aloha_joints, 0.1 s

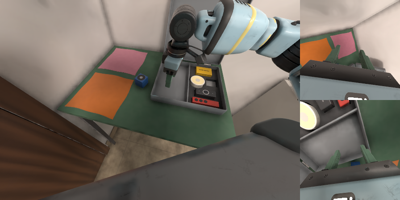R joints 129 42 -89 104 95 -93 12, 519 -197 98, 0 0 -100, -76 65 0, 63. L joints 149 8 -78 44 79 -85 -109, 728 93 397, 62 -9 -78, 42 -81 42, 59. Torso joints 308. Base. Camera 214 -19 418, 56 -15 -81, -27 -96 0
[2.601, 0.134, -1.368, 0.772, 1.371, -1.479, -1.897, 0.54, 2.249, 0.735, -1.562, 1.809, 1.652, -1.623, 0.209, 0.57, 0.308, 0.000, 0.000, 0.000]

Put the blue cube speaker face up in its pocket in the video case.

[2.600, 0.135, -1.368, 0.773, 1.371, -1.478, -1.897, 0.54, 2.238, 0.571, -1.556, 1.620, 1.632, -1.624, 0.237, 0.63, 0.308, 0.000, 0.000, 0.000]
